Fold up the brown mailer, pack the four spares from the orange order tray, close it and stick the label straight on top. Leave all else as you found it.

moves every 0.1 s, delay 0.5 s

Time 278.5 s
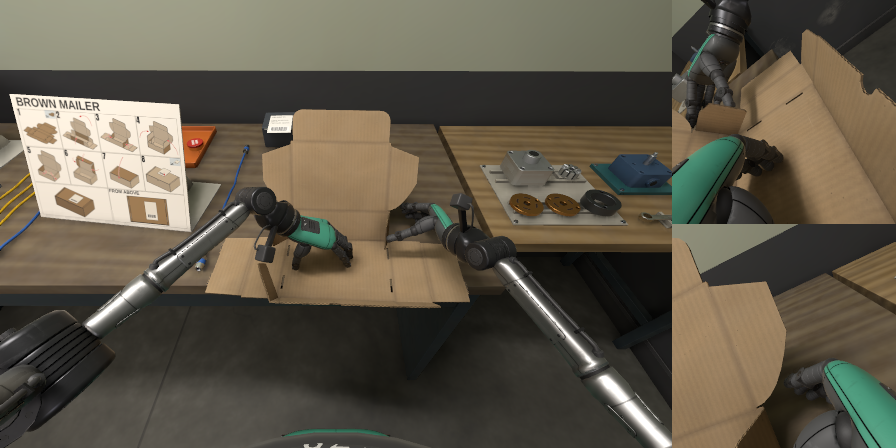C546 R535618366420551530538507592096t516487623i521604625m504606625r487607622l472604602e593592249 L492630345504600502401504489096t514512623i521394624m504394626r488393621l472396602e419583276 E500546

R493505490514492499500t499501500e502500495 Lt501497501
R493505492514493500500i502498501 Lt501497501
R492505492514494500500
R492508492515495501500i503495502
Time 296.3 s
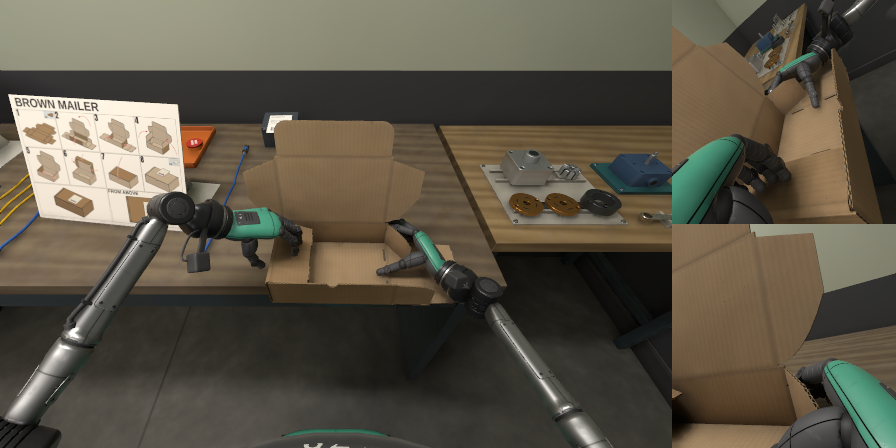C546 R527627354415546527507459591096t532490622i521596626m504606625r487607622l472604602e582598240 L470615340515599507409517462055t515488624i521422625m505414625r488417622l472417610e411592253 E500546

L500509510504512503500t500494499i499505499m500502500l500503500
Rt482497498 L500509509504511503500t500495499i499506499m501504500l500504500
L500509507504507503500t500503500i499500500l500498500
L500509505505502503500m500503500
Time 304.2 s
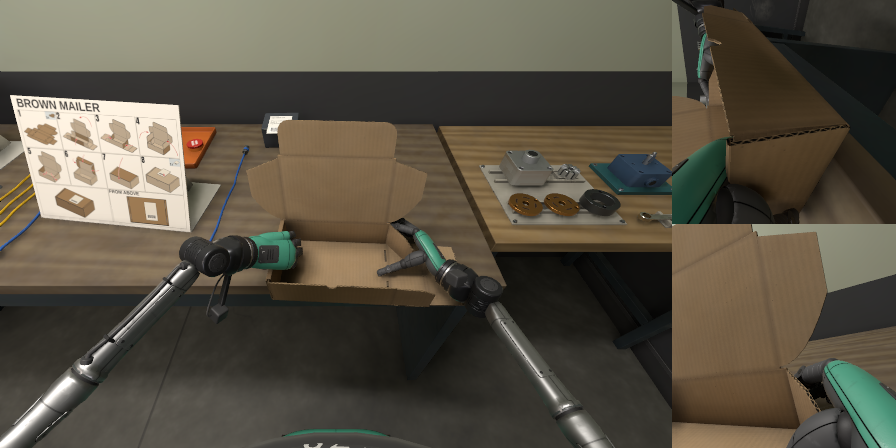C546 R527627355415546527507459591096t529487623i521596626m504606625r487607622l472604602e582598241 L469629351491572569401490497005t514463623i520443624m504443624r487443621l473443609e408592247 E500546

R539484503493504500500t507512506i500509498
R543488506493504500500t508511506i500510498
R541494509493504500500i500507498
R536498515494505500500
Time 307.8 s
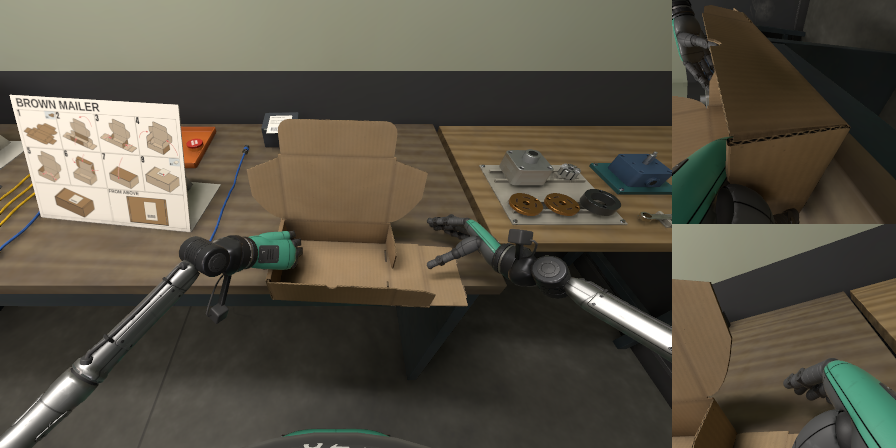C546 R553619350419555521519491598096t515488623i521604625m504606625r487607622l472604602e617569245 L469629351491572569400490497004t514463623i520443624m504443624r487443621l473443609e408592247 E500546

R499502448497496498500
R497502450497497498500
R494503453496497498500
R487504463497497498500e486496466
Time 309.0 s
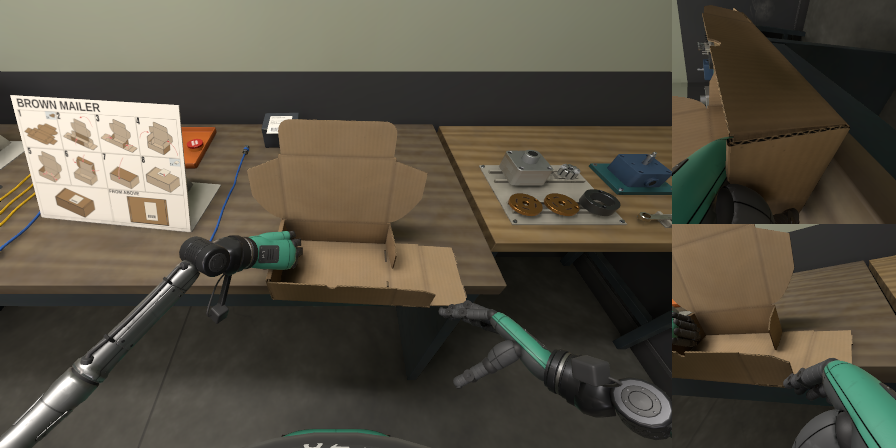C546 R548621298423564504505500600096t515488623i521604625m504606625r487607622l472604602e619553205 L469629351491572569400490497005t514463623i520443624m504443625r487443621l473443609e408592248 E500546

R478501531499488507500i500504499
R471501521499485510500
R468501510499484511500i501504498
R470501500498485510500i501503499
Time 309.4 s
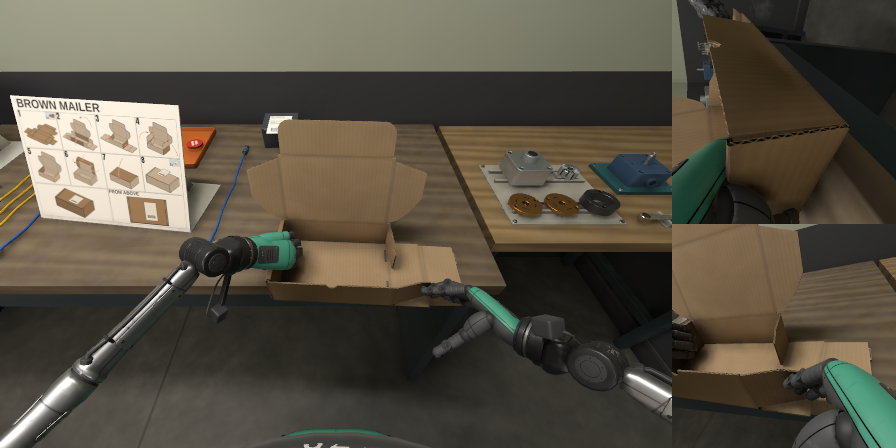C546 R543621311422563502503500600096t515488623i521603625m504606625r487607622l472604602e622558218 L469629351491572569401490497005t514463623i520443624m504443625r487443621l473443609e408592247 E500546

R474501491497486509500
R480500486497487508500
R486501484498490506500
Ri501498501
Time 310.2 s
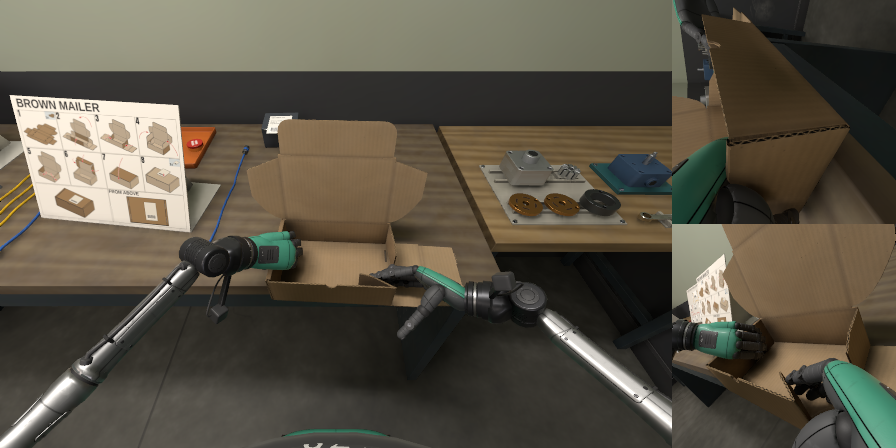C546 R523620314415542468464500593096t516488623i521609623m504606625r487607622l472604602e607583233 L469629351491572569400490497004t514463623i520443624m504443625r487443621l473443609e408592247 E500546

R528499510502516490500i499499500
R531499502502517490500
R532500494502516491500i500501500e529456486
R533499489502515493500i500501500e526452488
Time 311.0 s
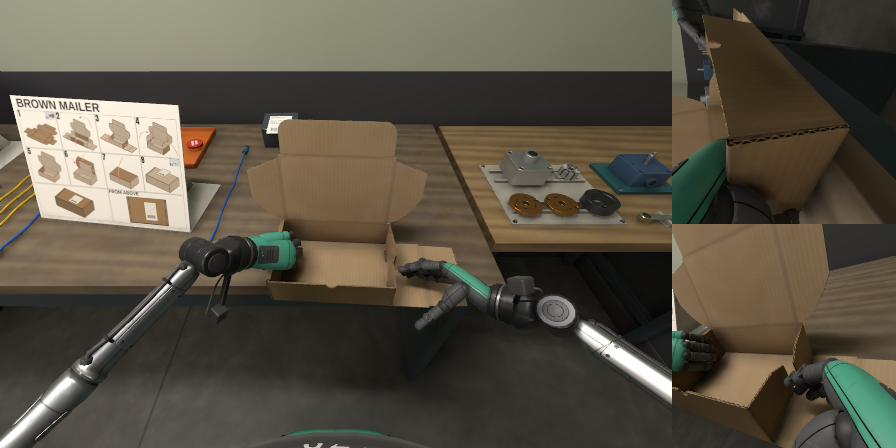C546 R537620320419558494492499600096t516488623i521605624m504606625r487607622l472604602e616572229 L469629351491572569400490497005t514463623i520443624m504443625r487443621l473443609e408592247 E500546

R510502498
hold
hold
hold
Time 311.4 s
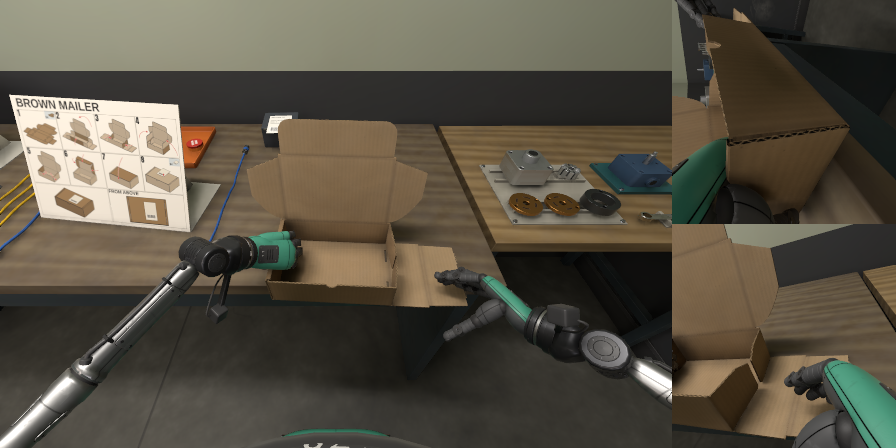C546 R552620315422561512511495599096t516488623i521606624m504606625r487607622l472604602e621559218 L469629351491572569400490497005t514463623i520443624m504443625r487443621l473443609e408592247 E500546

hold
hold
R499501505
R499502505
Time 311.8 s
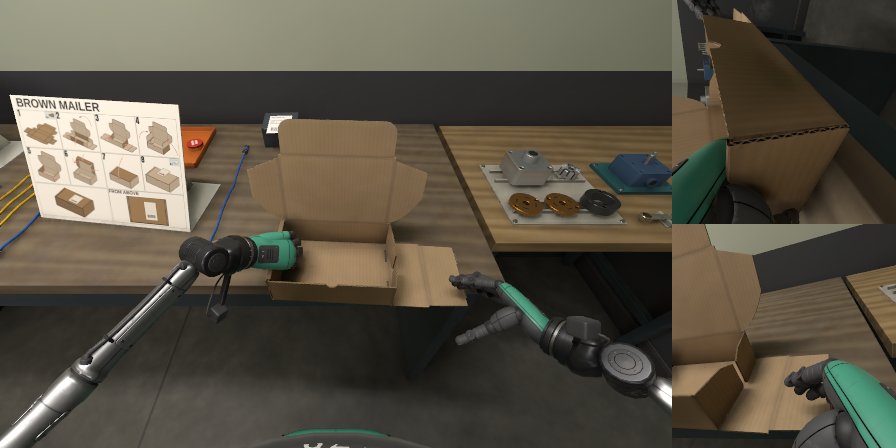C546 R556620314422561516515494599096t516488623i521606624m504606625r487607622l472604602e618561210 L469629351491572569400491497005t514463623i520443624m504443625r487443621l473443609e408592247 E500546

hold
R500501503
hold
Lt503484494
R500501502 L498519500t501492497i500503499m500502499r500501500
R501501500500501500500 L498517500t500501500i500499500m500499500r500499500
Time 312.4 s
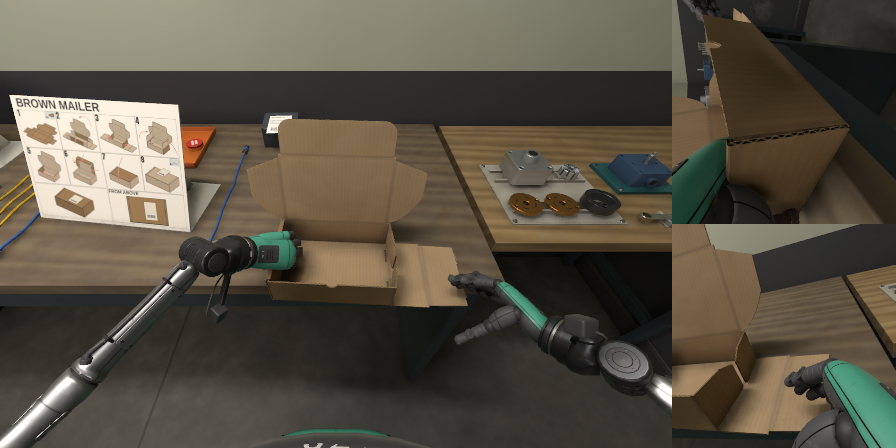C546 R556621314422561515515494599096t516488623i521606624m504606625r487607622l472604602e618561211 L469629351491572569400490497005t514463623i520443624m504443625r487443621l473443609e408592247 E500546

R502502497500502500500 L498515500l500499500
R502502496500503500500 L498511500t500501500i500498500m500498500r500498500l500498500
R502502495500503500500 L498508500t500502500i500497501m500498500r500497500l500497500
R503501495500503500500 L498504500t500503500i500496501m500496500r500496500l500496500e502502494
R503502493500504500500 L499501500t501511500i500487501m500490500r500489500l499488500
R503502492501504500500 L499497500t502519501i501480501m500485501r500486500l498484500
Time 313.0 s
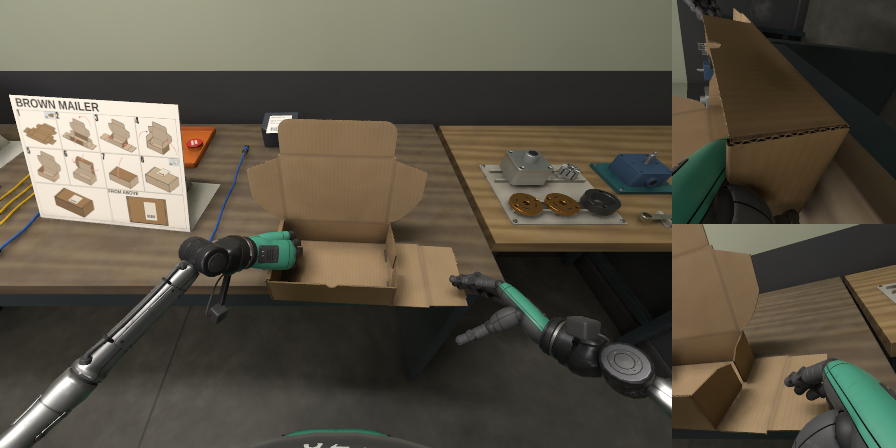C546 R557621313422561516516494599096t516488623i521606624m504606625r487607622l472604602e617562210 L469629351491572569400490497006t513464623i520443623m504442625r487443621l473443609e408592247 E500546

R504502491501504501500 L500493499499500499500t502527500i501479501m500483501r500482501l499484501
R504502490500504501500 L500489499495501499500t502527499i501481500m500481500r501485501l499480500
R504502490500505501500 L501484499490501498500t500518500i500484500m500482500r500483501l500481498
R505503490500505501500 L502480499485501498500t499507500i500490500r500486500l501487497
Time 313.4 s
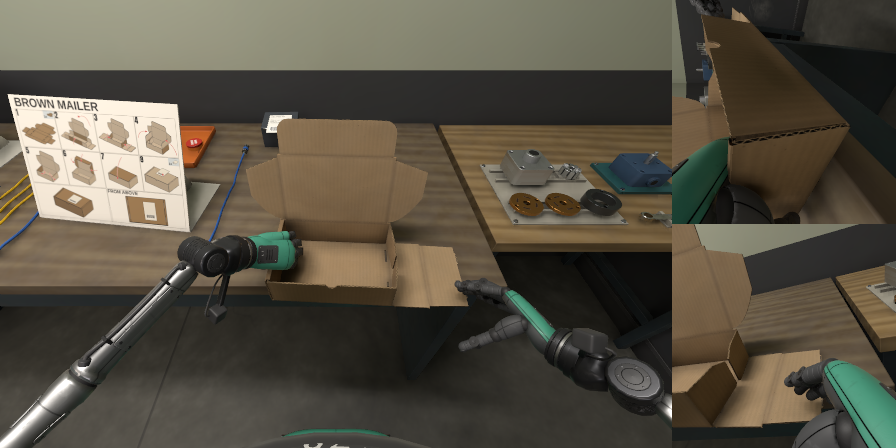C547 R558621311423561520521494598096t516488623i521606624m504606625r487607622l472604602e616561205 L468628350491572569401490497013t513467623i520439624m504439625r487439621l473439609e408592246 E500546

R505503489501505501500 L502478498483500498500t499500501i500496500
R505503488501505500500 L502477498482499498500
R505503489500505500500 L502476498481498498500
R505504490500505501500 L503476498481498498500
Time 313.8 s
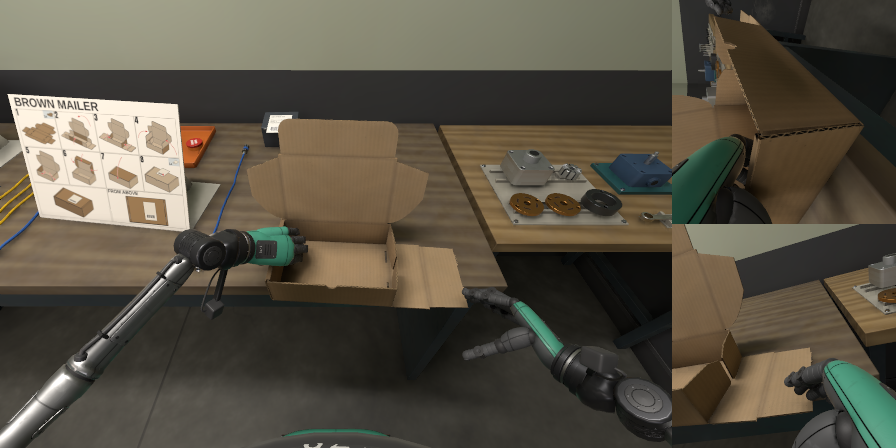C547 R560622307424560525527493596096t516488623i521606624m504606625r487607622l472604602e611562198 L469625350492574566400491499064t516496624i521415625m504418625r488419622l471415610e408591247 E500546

R505506492500504501500 L506479497481497498500
R505507494501504501500 L511482497482497498500
R504507496501504500500 L523488497483496497500
R503508497500503500500 L537495496485495497500
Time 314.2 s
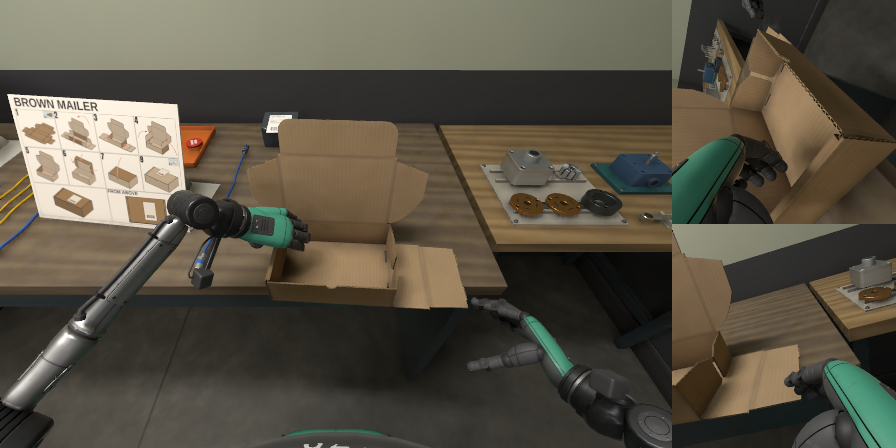C547 R562623302426559532534493594096t516488623i521606624m504606625r487607622l472604602e604564189 L469616348495589546400494500075t515499624i521408625m504408625r487407622l473408608e408589256 E500546

R503509497500503501500 L544502495487496498500
R503509498500503501500 L542506495489496498500
R503507499 L531518496492497498500
R502506499500502500500 L517533498496498499500
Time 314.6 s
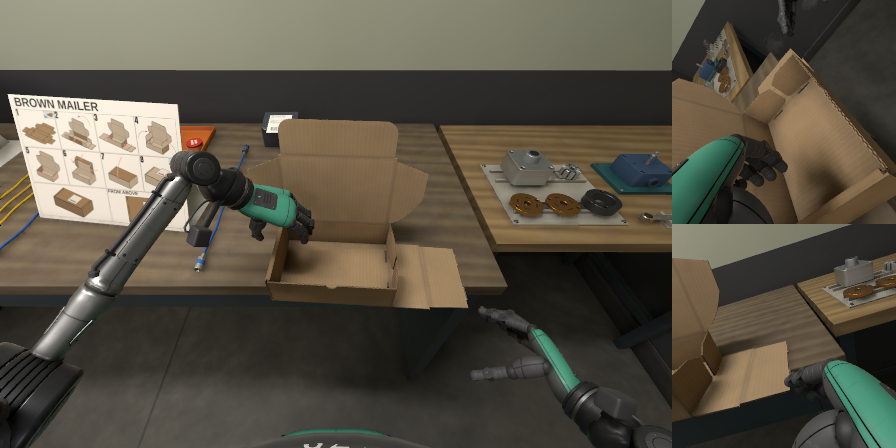C547 R565625300427558537540492591096t516488623i521606624m504606625r487607622l472604602e596566184 L473608346497598521400497497075t515498624i521408625m504408625r487407622l473408608e412585267 E500546

R502506499 L507542499
R501505499500502500500 L502541499500500499500
R501503499 L500533499
L500523499
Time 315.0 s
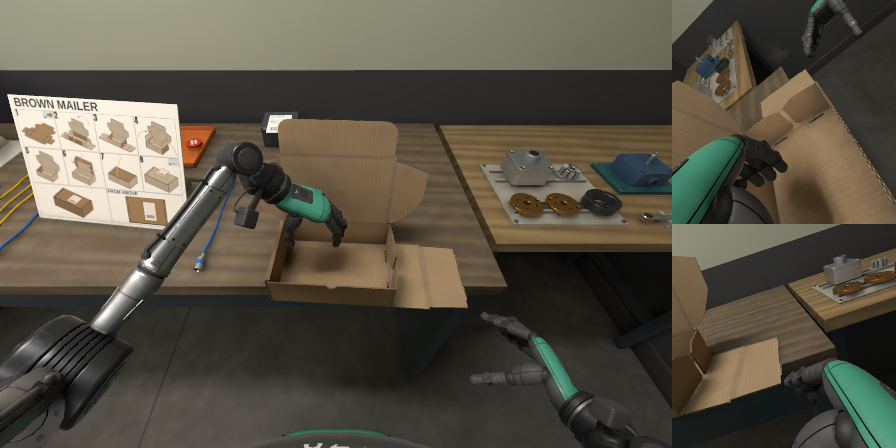C547 R566629299429557540544493589096t516488623i521606624m504606625r487607622l472604602e590569181 L490609343499600502400500491075t515498624i521408625m504408625r487407622l473408608e423585275 E500546

L500516500
L500513500
L499513499
Lm500497501
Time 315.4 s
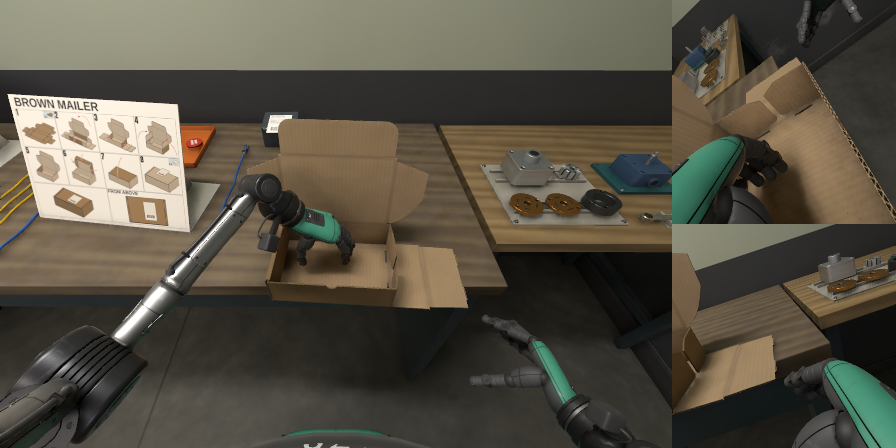C547 R567631299430557542547493588096t516488623i521606624m504606625r487607622l472604602e587571181 L493626343500600499400500491075t515498624i521408625m504408625r487407622l473408608e428588273 E500546

hold
hold
Lt500498500m500496501
Lt500497500m500495501
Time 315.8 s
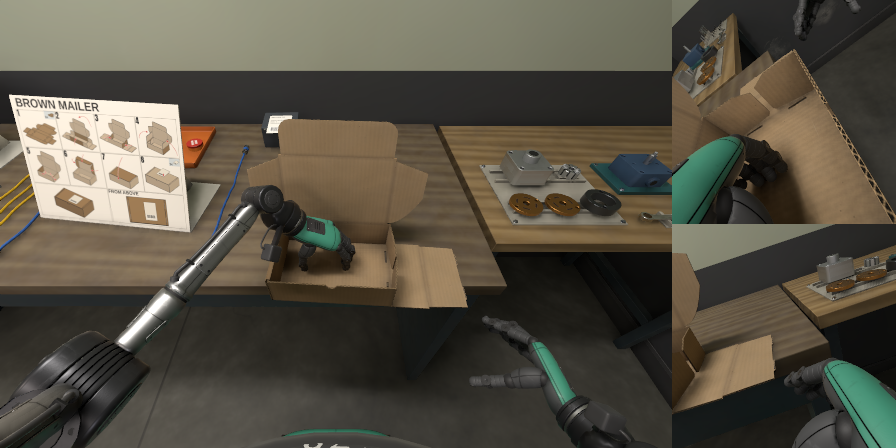C546 R567631299430557542547492588096t516488623i521606624m504606625r487607622l472604602e587571182 L494630344501600501400501491075t515500624i521408625m504410624r487407622l473408608e428589273 E500546

Lm500495502
R501499501 Lm500494502
hold
Lt500497501i499500500
Lm499493502
Lt500496501
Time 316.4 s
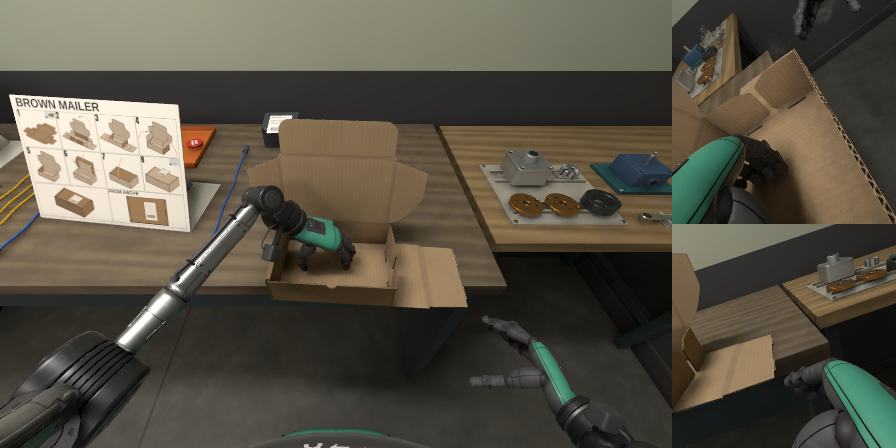C546 R567631299430557542547492588096t516488623i521606624m504606625r487607622l472604602e587571182 L494630344501600501400501491075t515500624i521408625m504410624r487407622l473408608e428589273 E500546

hold
Re494503499 Li501500500m499492502
Re487506498
R500503502e484509499 Lm499492502
R496513505e485514504 Lm499491502
R493522509
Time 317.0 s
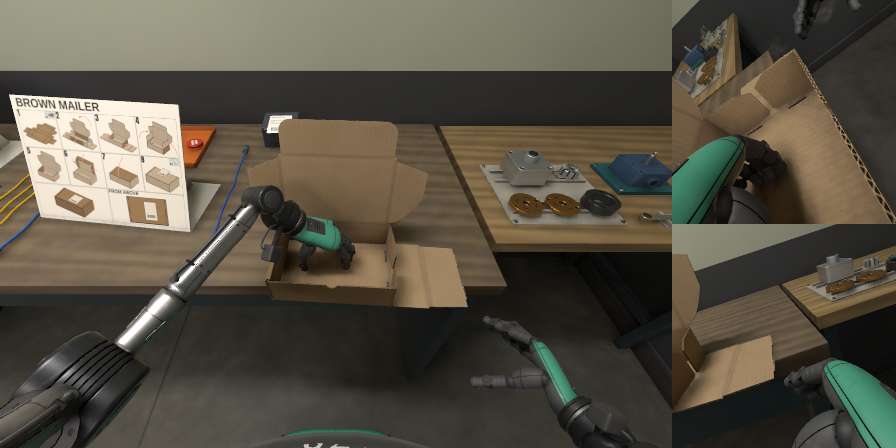C546 R567631299430557542547492588096t516488623i521606624m504606625r487607622l472604602e587571182 L494630344501600501400501491075t515499624i520408625m504410625r487407622l473408608e428589273 E500546

R489521515
R486515519 Lm499491501
R485505522 Lm499490501
R487496522 Lt501496500
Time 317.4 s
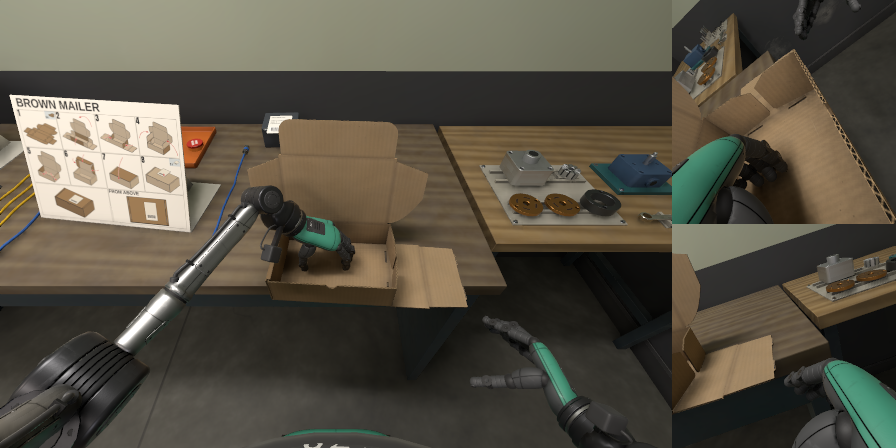C546 R567631299430557542547492588096t516488623i521606624m504606625r487607622l472604602e583573181 L494630344501600501400502491075t515499624i521408625m504409625r487407622l473408608e428589273 E500546

R492482516501501499500e531490509
R496471508502500498500e524485500
R497465505503495497500e512488496 Lm499490501
R497465506502491495500e508493499
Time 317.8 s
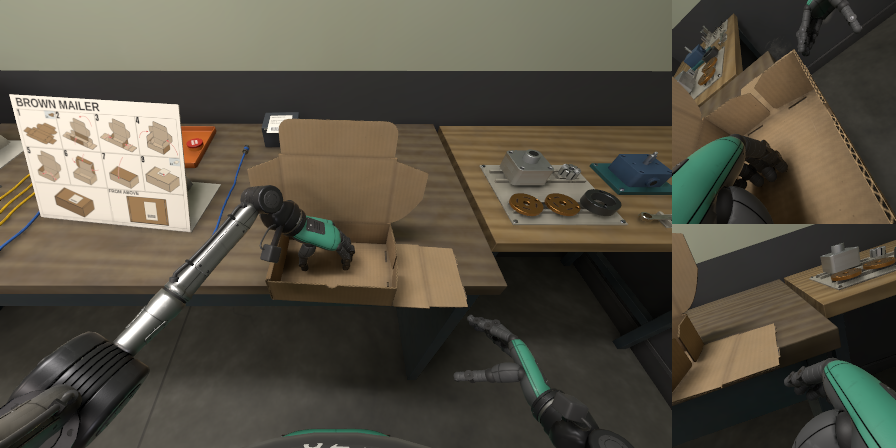C546 R563639304430557542547492588096t516488623i521606624m504606625r487607622l472604602e580580186 L494629344502600501400502491075t515499624i521408625m504409625r487407622l473408608e428589273 E500546

R495468509502487493500e517493507 Lm499489501
R492473512503484492500 Lt501497501
R490476515504483492500i501501500
R488478517504484491500i501501500
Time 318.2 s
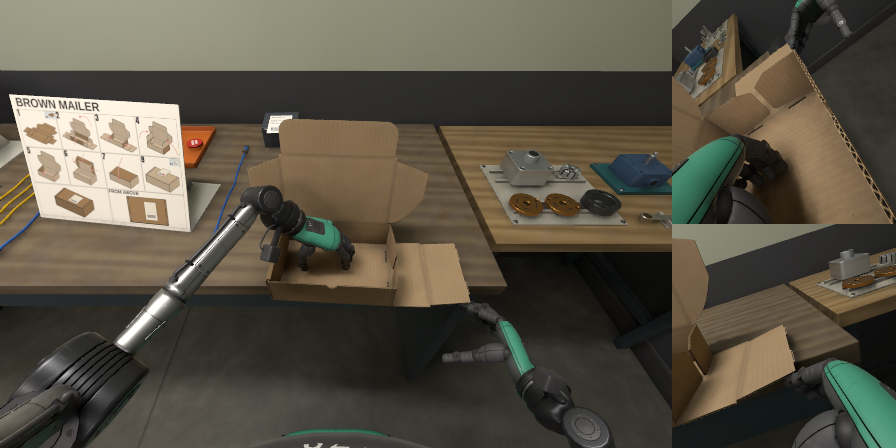C546 R558632309431557543547490588096t516488623i521605624m504606625r487607622l472604602e590577190 L494630344502600501400502491075t515498624i521408625m504409625r487407622l473408608e428589272 E500546

R485479519503484491500
R482481519503484491500i501502499
R480487515507489490500
R479492511511496489500
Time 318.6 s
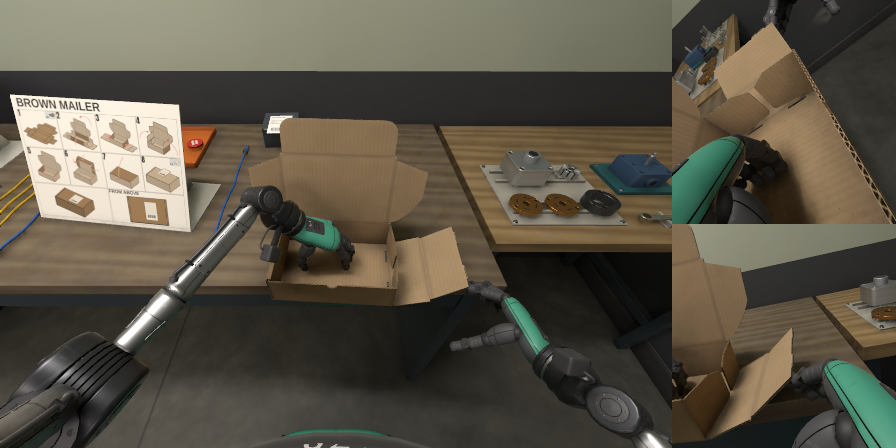C546 R556619312430563533529483594096t516488623i520605624m504606625r487607622l472604602e597574192 L494630344502600501400502491075t515498624i521408625m504408625r487407622l473408608e428589273 E500546

R477495508513501488500 L499513499
R476497506513504488500i502501500 Lm498490501
R474499506512507488500
R472500506510509488500
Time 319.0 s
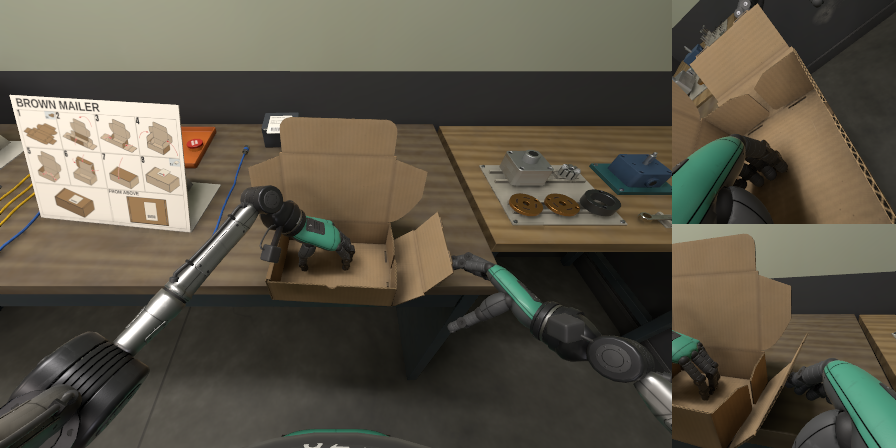C546 R550611317432570520504475597096t516488623i521605624m504606625r487607622l472604602e606574204 L494630344501600501400501491075t515498625i521408625m504407625r487407622l473408608e428589273 E500546

R467501507508510487500 Lt500497500
R465502509505509487500e428517495
R468503518502506485500e448516512
R475506525499504484500i500499500e469517527
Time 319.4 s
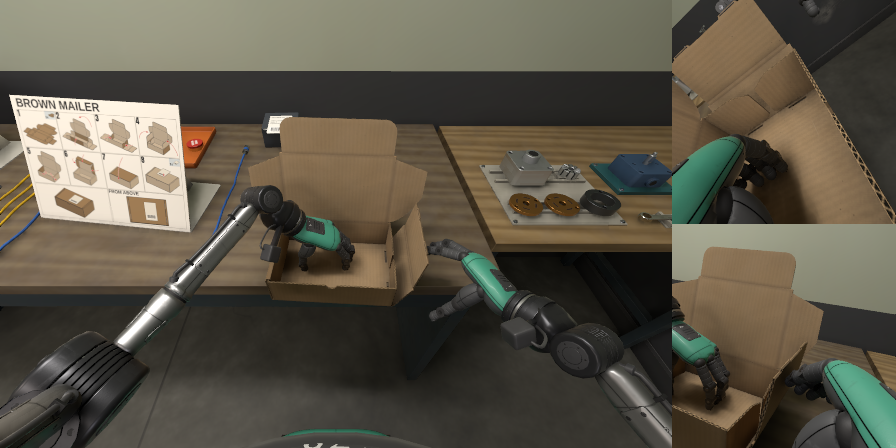C546 R541608321444576533497459591096t516488623i521606624m504606625r487607622l472604602e597583204 L494630344501600501400501491075t515498625i521408625m504407625r487407622l473408608e428589273 E500546

R481509524496501483500e486516533 Lm499492501
R485512517492497484500e501513534 Lt501498501m499492502
R491514510489494485500e517511535
R497513506488492488500i501498501e531508536
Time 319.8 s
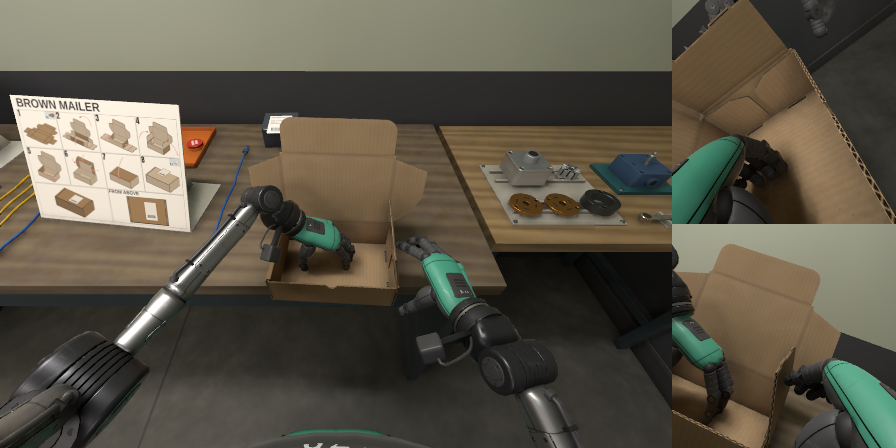C546 R529608324464579549501448585096t516488623i522607624m504606625r487607622l472604602e567593199 L494630344501600501400502491075t515498624i521408625m504407625r487407622l473408608e428589273 E500546

R504508503489488492500i500496501e543503536
R508502502490485495500i500495501e545497533 Lt501498500m499492501
R510499502491483497500i500494501 Lt500496500i500503500m500498500
R509498502491483498500i500494502 Lt500490501i499506501m500502500
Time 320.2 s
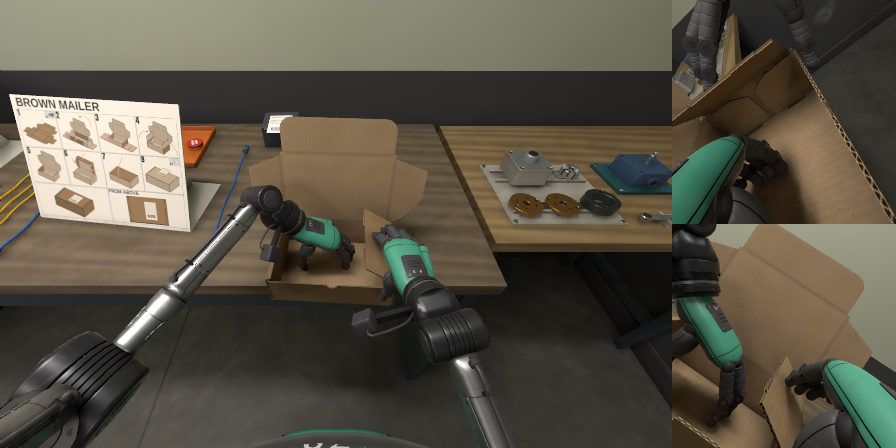C546 R520611331484587546491452587096t516488623i521606624m504606625r487607622l472604602e558599210 L494629344502600501400502491075t515498624i521408625m504407625r487407622l473408608e428589273 E500546

R509498502493482499500i500492503 Lt500484500i499509500m500504499
R509499504496481499500t499500500i500491503 Lt500487500i500504500
R508500505498481499500i500492502 Lt500490500i500502500m500502500
R507500505498482500500 Lt500492500i500501500
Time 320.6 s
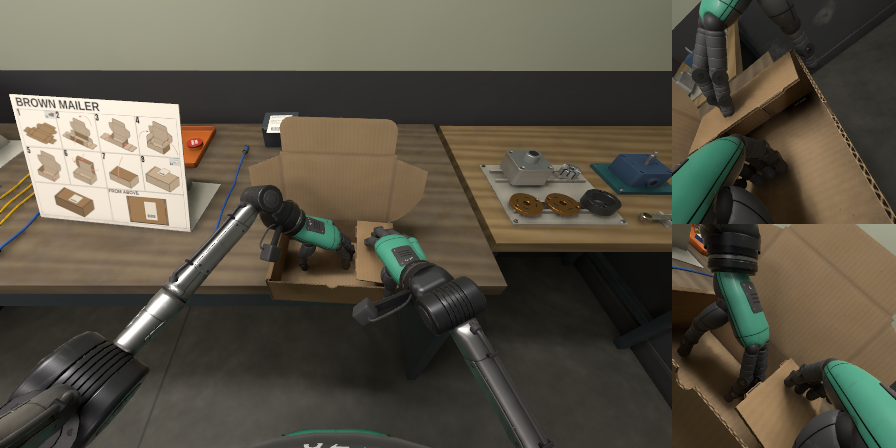C546 R521614331491595531471468590096t516488623i521604624m504607625r487607622l472604602e574601225 L494629344502600501400502491075t515498625i521408625m504408626r487407622l473408608e428589273 E500546

R507500505498485500500i500497500 Lt500494501i500500501m500501501
R506500504498488500500 Lt500496501i500499501
R503501503499493500500i500499500
Ri500498501 Lt500497500i500498500
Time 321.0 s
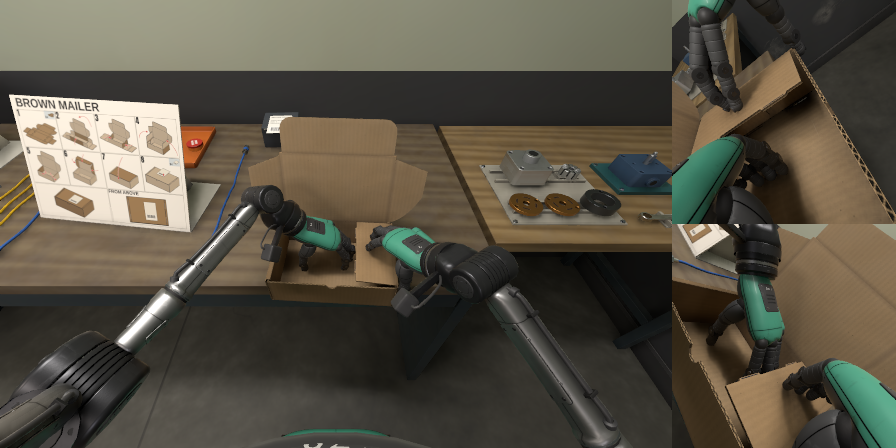C546 R524613331488597520447476581096t515488623i521600626m504606625r487607622l472604602e588596235 L494630344501600501400501491074t515499625i521411625m504408625r487407622l473408608e428589273 E500546

Ri500497501 Lt500498500
Ri500497501 Lt500496500
Rt500503501i500495501m500497500r500497500l500498501 Lt500497500
R500503502499495499500t500508501i500494499m500492500r500492500l500494503 Lt500498500
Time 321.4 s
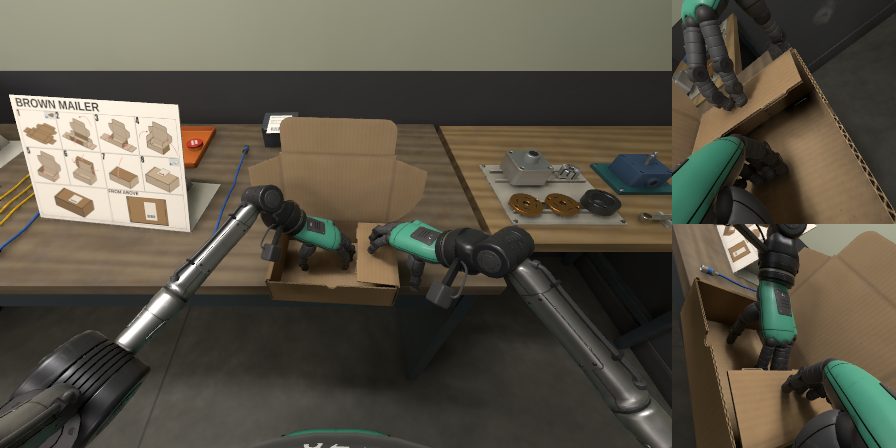C546 R527613332484598515430478568096t515488623i521597626m504606625r487607622l472604602e596591241 L494630344501600501400501491073t515498625i521411626m504409625r487407622l473408608e428589273 E500546

R500505504498490498500t500511501i500492499m500488500r500488500l500492504 Lm500500501
R501504508498487498500t500511501i500493499m500488500r500488500
R501503511498487498500t500512500i500490500m500488500r500488500l500496502
R500502512498487498500t500512500i500489500m500488500r500488500l501493503
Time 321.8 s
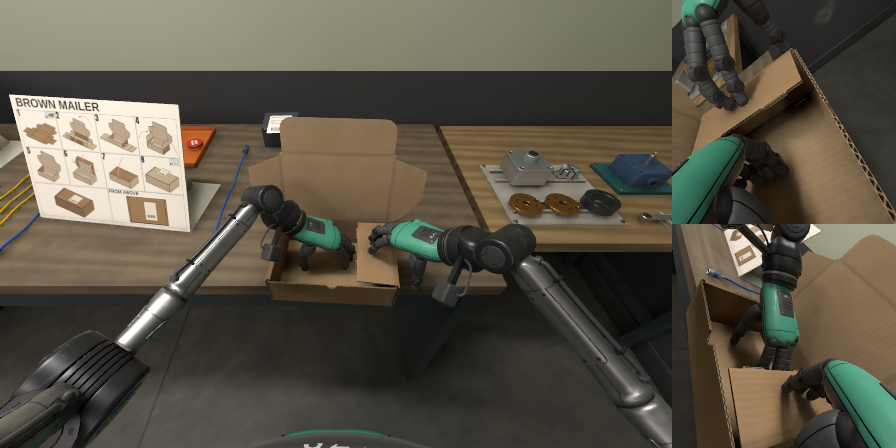C546 R527613332484598515428478566096t515488623i521597626m504606625r487607622l472604602e597591242 L494630344501600501400502491073t515498624i521412626m504409625r487407622l473408608e428589273 E500546

R500503513498487498500t500511500i500489500m500488500r500488500l501488503 Lt500499500
R500504513500487498500t500511500i500495500m500488501r500489500l501484502
R501506513502488497500t500509500i500495500m500490501r500495500
R501508512502488496500t501509499i500494499m500498500r500496500
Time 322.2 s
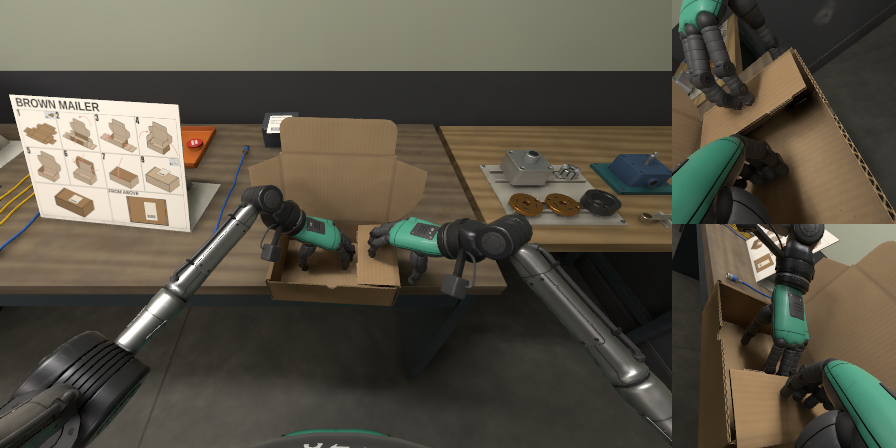C546 R527614334484598511419481556078t515500625i521590626m504595625r488593622l472596606e598589246 L494630344502600501400502491073t515498624i521412626m504409625r487407622l473408608e428589273 E500546

R501509512502489496500t502524495i500484497m499494499 Li500497500
R501509512503489496500t504539486i500477494m499488497
R501509512504488496500t503534487i499477494r500493500l500494500
R500509511504488497500t498486503i500508502m500501501r500499500l499500500
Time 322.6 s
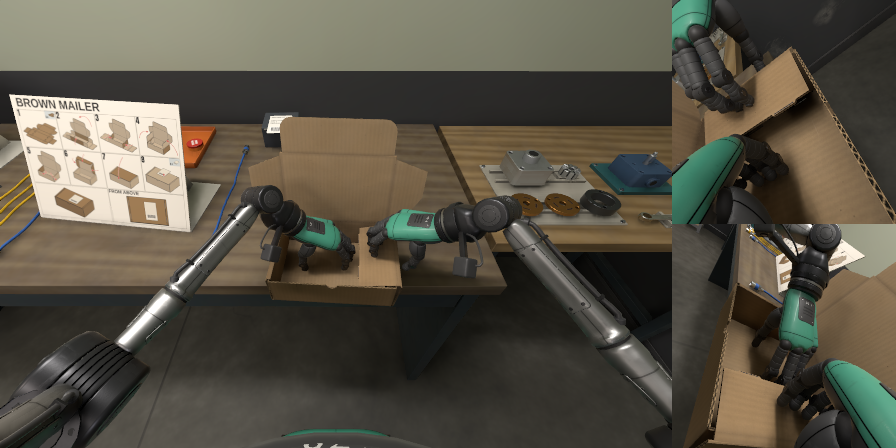C546 R527614338485599508409483539052t515513625i521579626m505582625r488579622l473581610e597587256 L494630344502600501400502491073t515498624i521411626m504409625r487407622l473408608e429589273 E500546

R498509512504489497500t496480504i500513502 Lm500499500
R497511510504493497500t495476504i500515502m500506502r500503500l500503500
R498510507504497497500t498490501i500509501
R500510504504500497500t500501500i500504500
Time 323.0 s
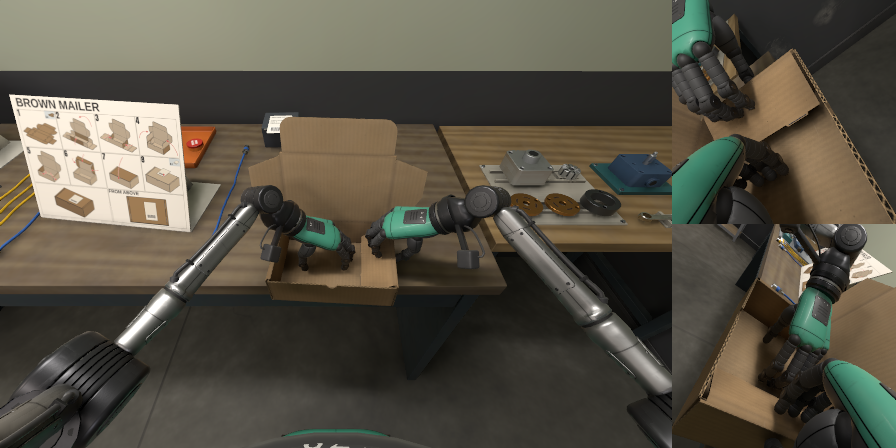C546 R527617342489599511403487522022t518532621i521566623m504572623r488577622l473579609e595586262 L494630344502600501400502491073t515499624i521412626m504409625r487407622l473408608e428589273 E500546

R501510504504501497500i500498500
R501510503504501497500i500495500
R500509502504500497500i500495500
R499509501504500497500m500498501
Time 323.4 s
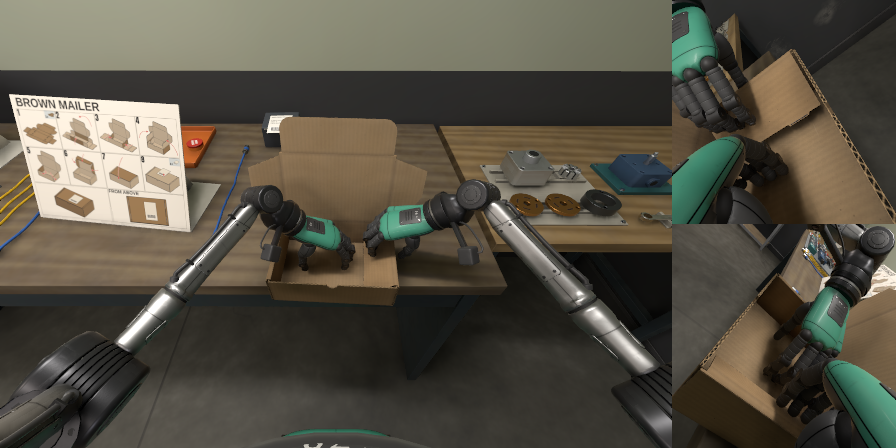C546 R527620345491598516401490508049t514514625i521579626m504577625r488576622l472578609e593585266 L494630344502600501400502490073t515498624i521411626m504408625r487407622l473408608e429589272 E500546

R499508501504501498500t500501500i500497500
Ri500497500
R500502502501500499500i500497499m500498500
Ri500497499
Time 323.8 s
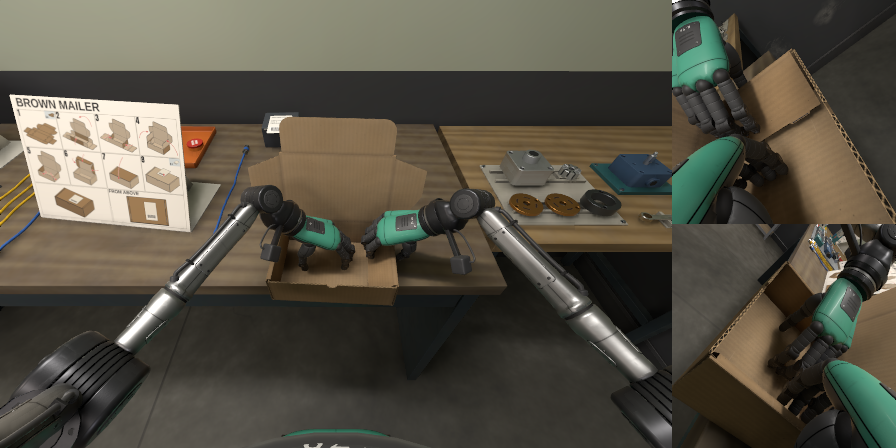C546 R527624346495598522401493508046t515517625i521579626m504577625r488576622l473578609e593586265 L494630344502600501400502490073t515498624i521411626m504408625r487407622l473408608e428589273 E500546

hold
Rt500503500i500499500m500498500r500497500l500497500
R498502502t500505500i500500501m500499499r500495500l500495500
R496503502i500500501r500495500l500495500
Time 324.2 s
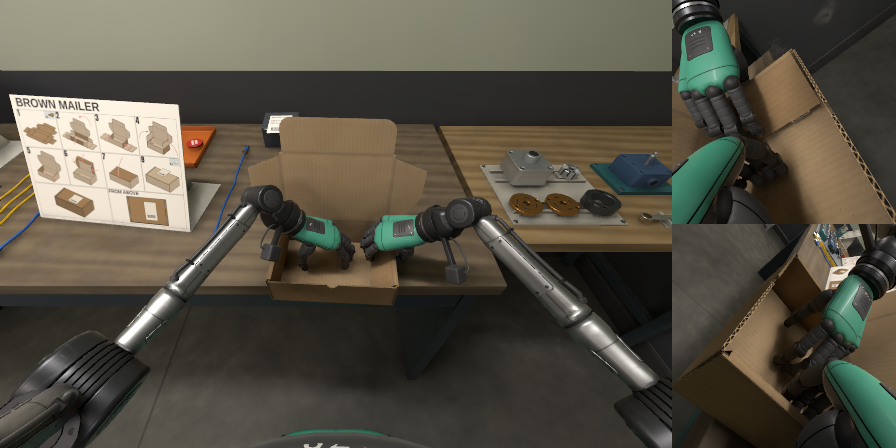C546 R526626346498596526400495509044t515518625i521577626m504576626r488576622l473578609e593587263 L494630344502600501400502490073t515498624i521411626m504408625r487407622l473408608e429589273 E500546

R497503502499500499500t500505500i500500499r500495500l500495500
R500503501499500498500t500501499i500498499
R502502501499500498500t501514497i500491499m500496500
R502502501499500498500t503527492i499484498m500493499r500496499
R502502501500500498500t504536486i499480495m500490497r500494498
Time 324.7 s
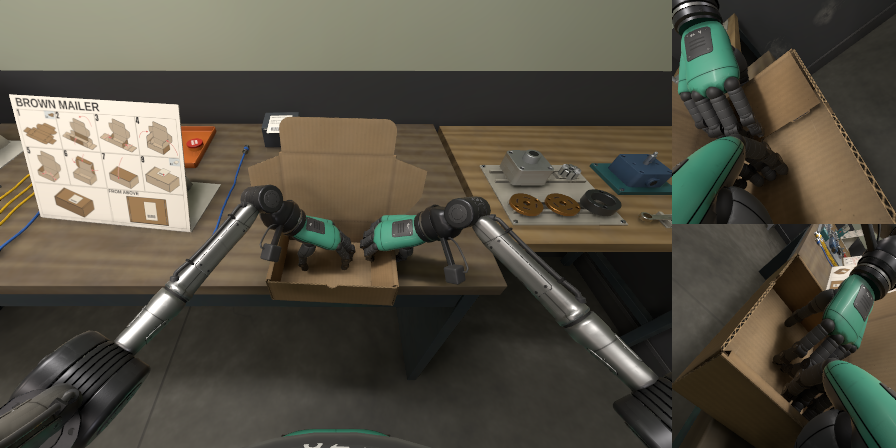C546 R526626346498596527400496508040t515520625i521576625m504575626r488574622l473576609e593587264 L494630344502600501400502490073t515498624i521411626m504408625r487407622l473408608e428589273 E500546

R501500501500500498500t504532487r500496499
R499499501499500498500t504531487i500483495m500492498r500496499l500496500
R498499501499500498500
R499498501500500497500
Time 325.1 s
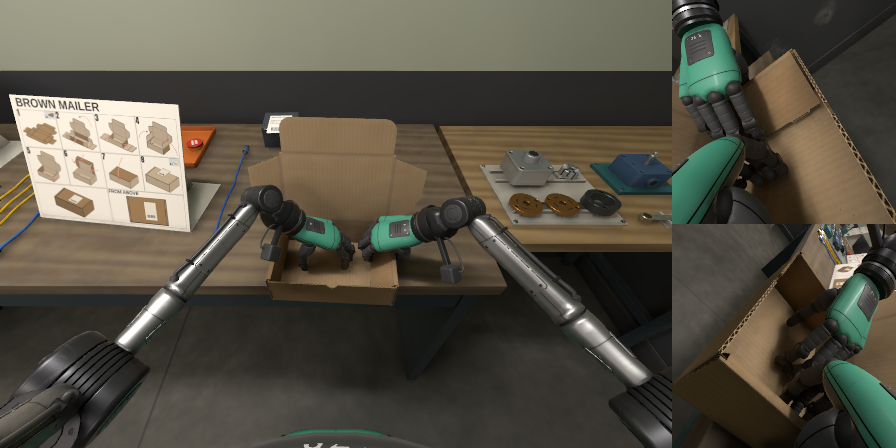C546 R525626346500597526400498508036t515523624i521575625m504574625r487570622l473571609e592587264 L494630344502600501400502490073t515498624i521411626m504408625r487407622l473408608e428589273 E500546

R501498501t504530487
R502498501
Rt503531487i499482495m501491498r501497499l500497500
R501497501
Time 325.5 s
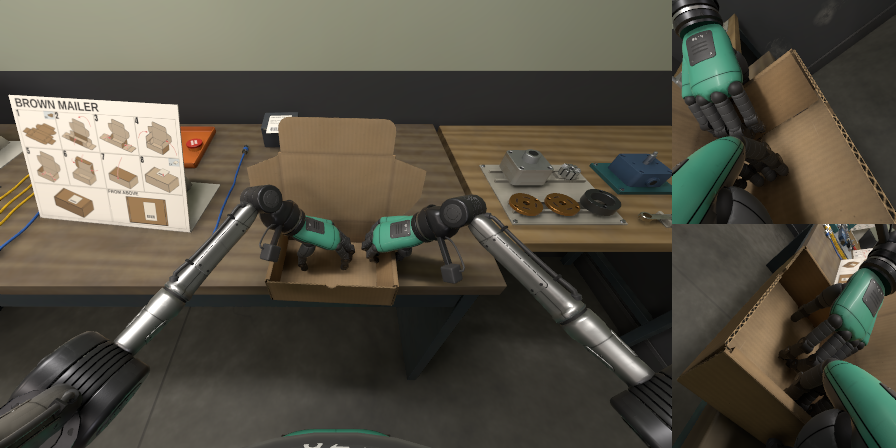C546 R527627346504597525400501509021t515531623i520568624m504568623r487567621l472570609e592586265 L494630344502600501400502490073t515499624i521412626m504409625r487407622l473408608e428589273 E500546

R501496501i499483495m501491498r500496499l500497500
R500496501t503528487i500484494m500491497l500497500
R498495501500500500500t502526487i500487495m500494498r500499500l500496500
Rm500494498r500499501
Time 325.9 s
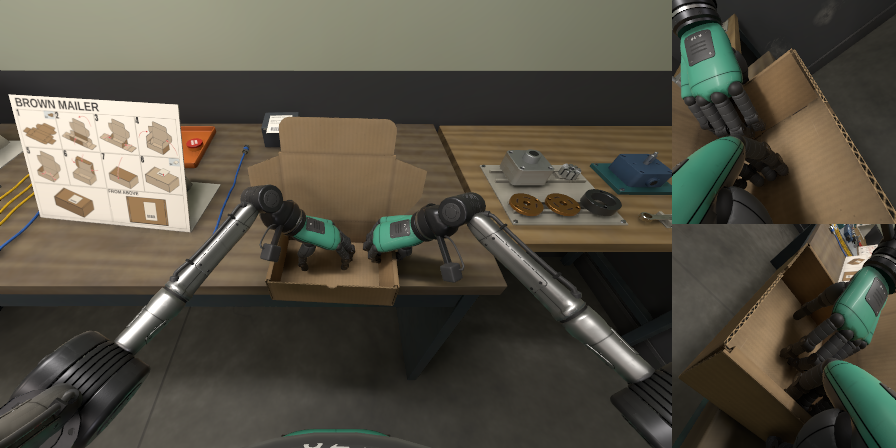C546 R528627346506596526400504508017t516534623i521566624m504566624r487565621l472567609e593586265 L494630344502600501400502491073t515499624i521412626m504409625r487407622l473408608e428589272 E500546

Rm500493498
R499496501t502526487i499486495l500498500
Rt502527487m500492497r500497499
Ri500485495
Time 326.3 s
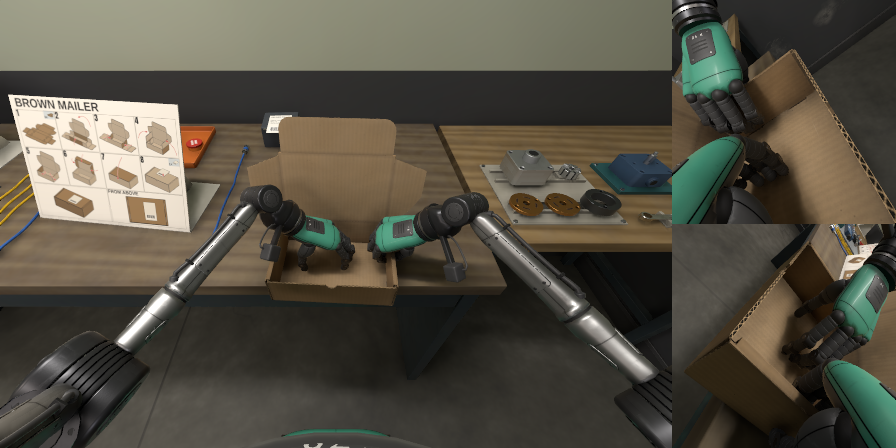C546 R529627346506597525400504509005t516540622i520559623m505560623r488562620l472564609e593585265 L494630344502600501400502491073t515499624i521412626m504409625r487407622l473408608e428589272 E500546

R498496502m501491497l501497499
R499496502501500500500t502526488i500486495m501492497
R499496501507499499500t501523490i499488496m500493498r500499500
R499496500514499497500t500520491i499490496m500494497l500499500
R499495500518499496500t500518492i499491497m500494497
R500495501518499496500t499517493i499492497e507504481
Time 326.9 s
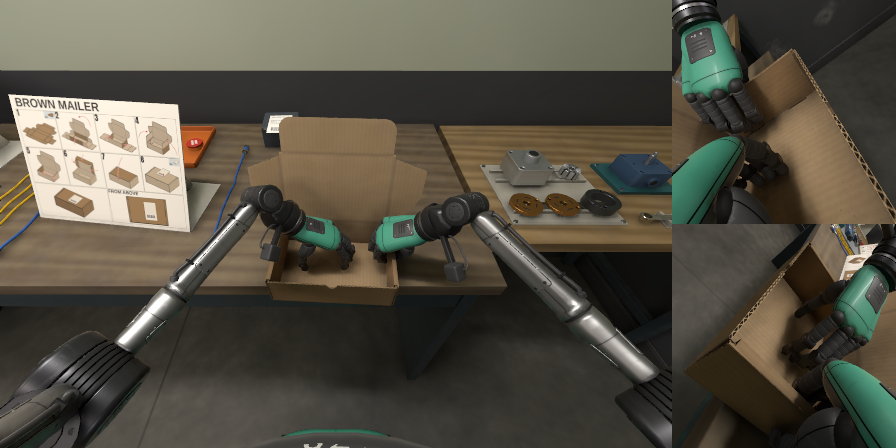C546 R529627346507597525400505508004t515540623i521559624m504560624r488561621l472560609e593585265 L494630344502600501400502491073t515499624i521412626m504409625r487407622l473408608e428589272 E500546

R500496501518498497500t499516493m500495497
R500498500518498497500t499515494
R500497500518499496500t498516494m500493497
R500498500516499496500t498515495l500499500
